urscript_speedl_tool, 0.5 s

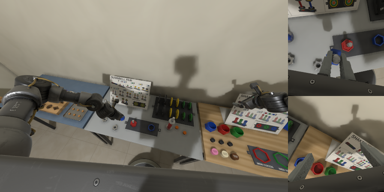R 639 483 371, 33 71 62, 76 -59 26, 110. L -180 680 362, 23 91 35, 82 1 -57, 18. Base. Head 4 51. Camera 873, 0 77 63, 100 0 0

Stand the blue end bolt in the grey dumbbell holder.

speedl(in_tool([0.000, 0.000, 0.000, 0.00, 0.00, 0.00]), a=5) # right
rq_move(0) # right
speedl(in_tool([0.049, 0.200, 0.115, -0.09, 0.00, 0.19]), a=5) # left
rq_move(254) # left
set_base([0.000, 0.000, 0.000])
set_head([0.00, 0.00])
